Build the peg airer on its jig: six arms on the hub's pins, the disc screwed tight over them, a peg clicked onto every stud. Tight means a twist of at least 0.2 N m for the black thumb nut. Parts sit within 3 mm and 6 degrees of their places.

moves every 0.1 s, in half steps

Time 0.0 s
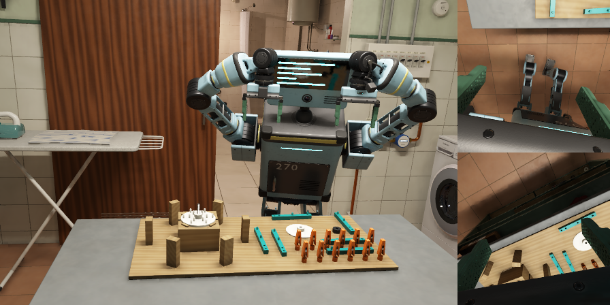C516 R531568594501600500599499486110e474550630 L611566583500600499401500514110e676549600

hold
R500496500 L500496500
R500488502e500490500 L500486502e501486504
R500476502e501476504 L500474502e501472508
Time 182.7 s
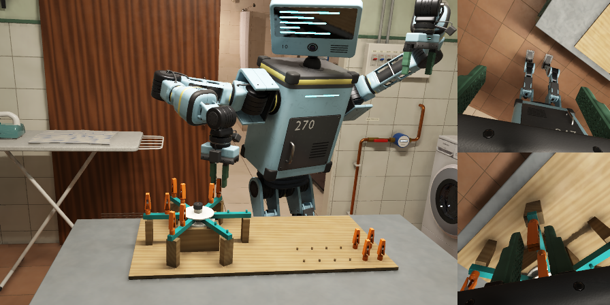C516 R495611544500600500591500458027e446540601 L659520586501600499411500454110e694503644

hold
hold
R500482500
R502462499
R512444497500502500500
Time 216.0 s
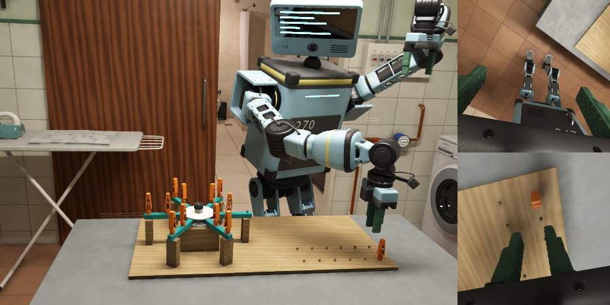C516 R603622494499600501510501401027e543570543 L659520586501600499411500454110e694503644

R551528488
R529522494
R512512497
R503504497
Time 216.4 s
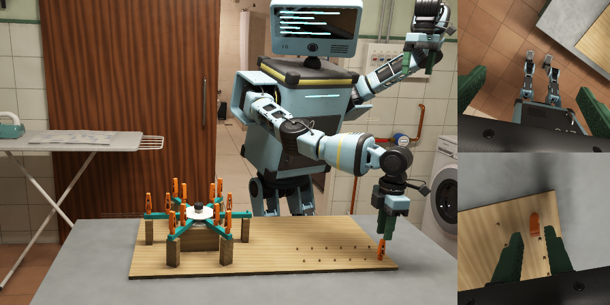C516 R609626493499600500511500401027e554569546 L659520586501600499411500454110e694503644

hold
hold
R500514500
R498526501
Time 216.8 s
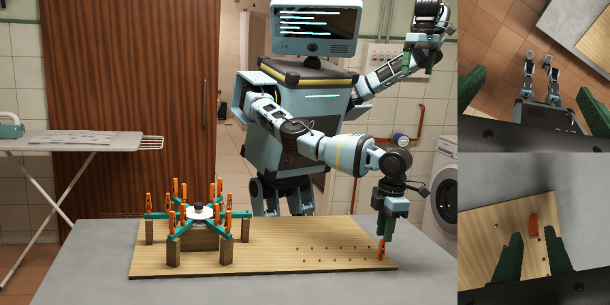C516 R609628493499600500511500401027e554569547 L659520586501600499411500454110e694503644

R498532501
R499528498
R500522500
R502514499
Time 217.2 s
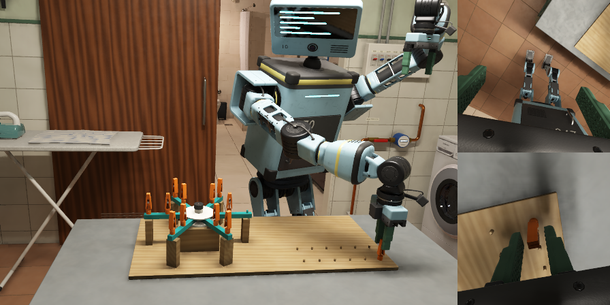C516 R609633493500600500510500401027e555572548 L659520586501600499411500454110e694503644

hold
R500502500
hold
R498500501500500500473
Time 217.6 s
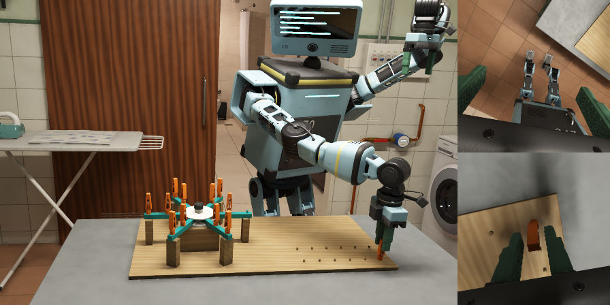C516 R609634493500600500511500401027e556572548 L659520586501600499411500454110e694503644

hold
R500500500
hold
hold
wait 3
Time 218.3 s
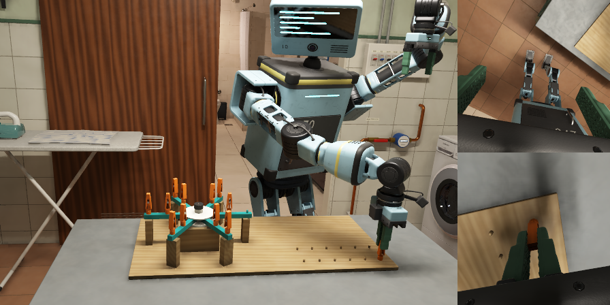C516 R609634493500600500511500401011e555572548 L659520586501600499411500454110e694503644

R500482500
R498466501
R488458501
R471460506
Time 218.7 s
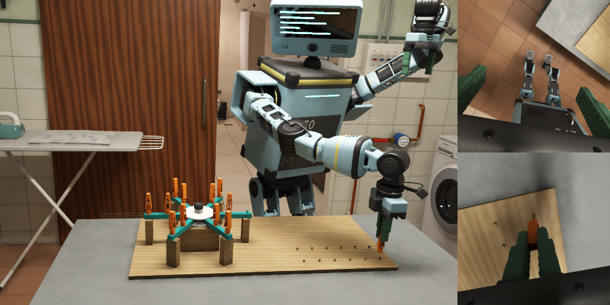C516 R607627493499600500511500401011e552570546 L659520586500600499411500454110e694503644

R445462511
R422466517
R406470522
R397470524
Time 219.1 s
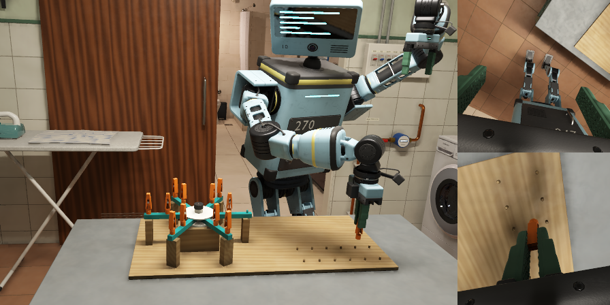C516 R590619497500600499511499401011e531571542 L659520586500600499411500454110e694503644

R394472523
R394474523
R392476523502502501500
R392478523
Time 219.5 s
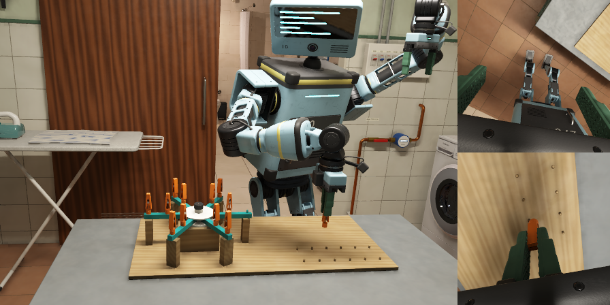C516 R564613503500600500510500400011e501570545 L659520586500600499411500454110e694503644

R393480525
R395480525
R394480523
R394482523
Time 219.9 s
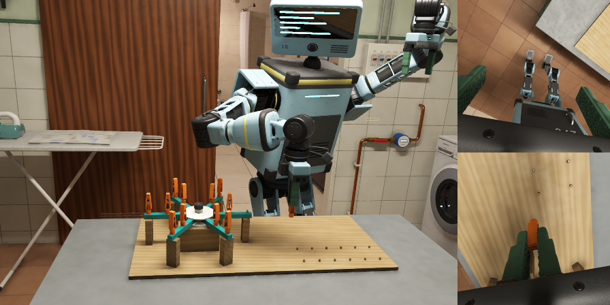C516 R544609508500600500510500400011e486567551 L659520586500600499411500454110e694503644

R394484523
R394486523
R404488522500502500500
R414488519
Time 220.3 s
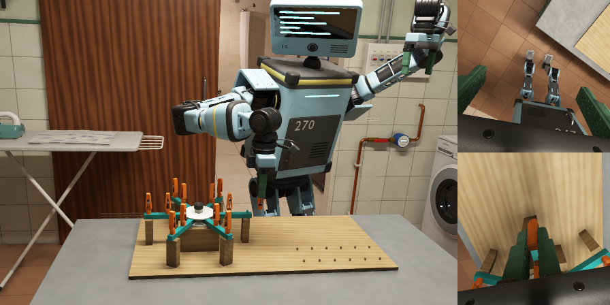C516 R522606513500600500509500400011e468561563 L659520586500600499411500454110e694503644

R438490515
R461492509
R482496503
hold
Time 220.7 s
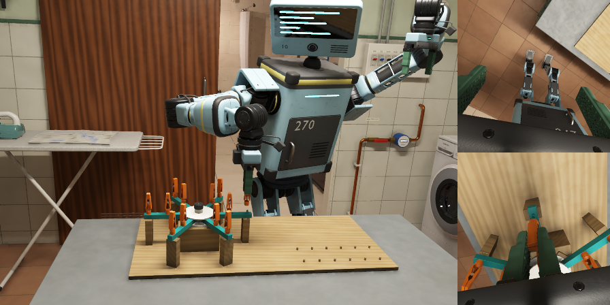C516 R515605515500600500509500400011e462557569 L659520586500600499411500454110e694503644

hold
hold
R504508501500502500500
R506514500500504500500
R504518501
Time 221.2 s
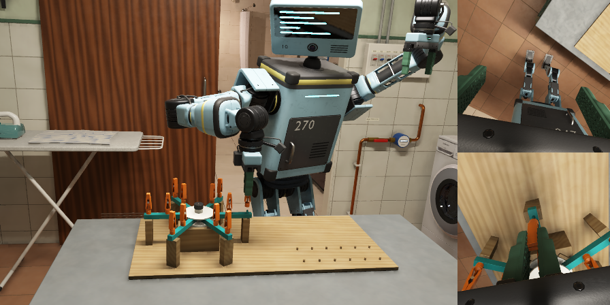C516 R516606515500600500508500400011e462558569 L659520586501600499411500454110e694503644

R502518499
R500516500
R500514500
R500514500
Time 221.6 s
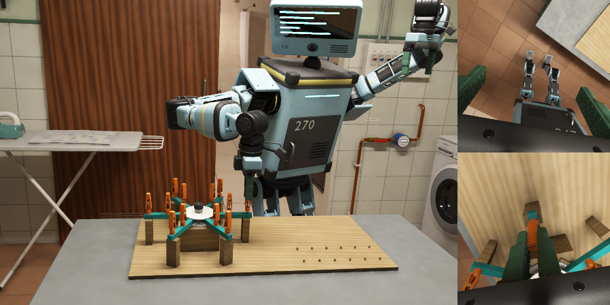C516 R516609515500600500507500400011e462558569 L659520586501600499411500454110e694503644

R500518500
R500520500
R500522500
hold
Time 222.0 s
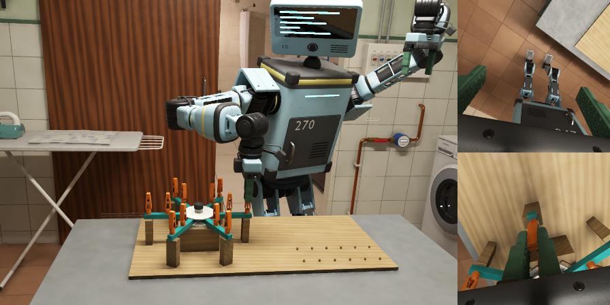C516 R516611515500600500507500400011e462559569 L659520586500600499411500454110e694503644

hold
R500504500
R500496500
R500494500
R500494500
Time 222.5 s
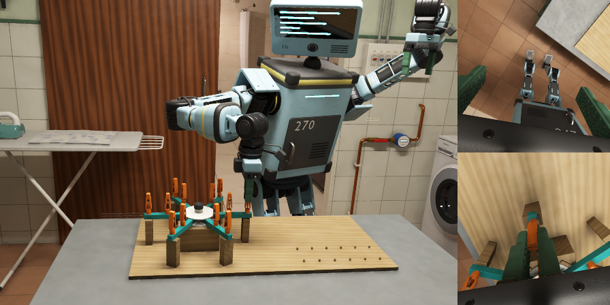C516 R516611515500600501507501400011e462559569 L659520586501600499411500454110e694503644

hold
hold
hold
R500502500
R500504500500500500516
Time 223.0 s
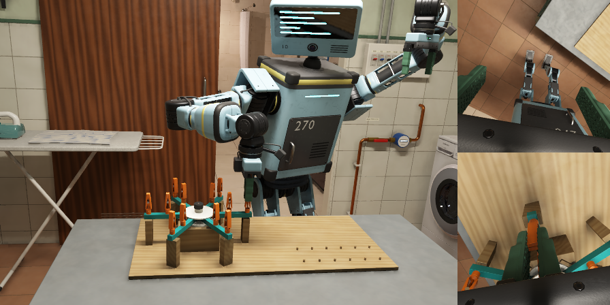C516 R516610515500600500507500400011e462559569 L659520586501600499411500454110e694503644

hold
hold
hold
hold
hold
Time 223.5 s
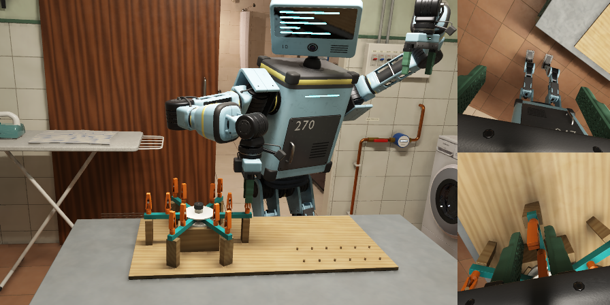C516 R516611515500600500507500400027e462559569 L659520586501600499411500454110e694503644

R509484502
R519464503
R536442504
R554428506
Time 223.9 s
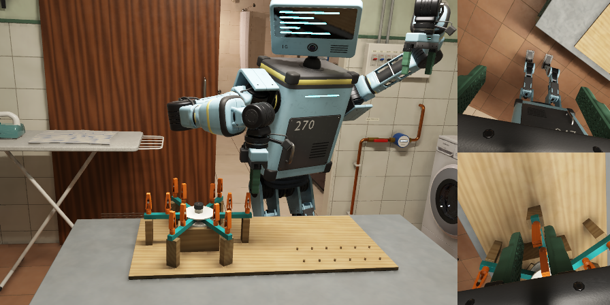C516 R522601515500600500507500400027e464559567 L659520586501600499411500454110e694503644

R571426508
R581428509
R575428508e557484451
R560432508e546462463
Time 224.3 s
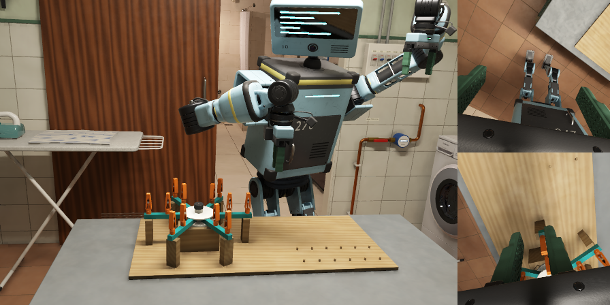C516 R538585517500600500507500400027e476559556 L659520586501600499411500454110e694503644

R543446505e531460477
R526466503e519470486
R511486501
hold
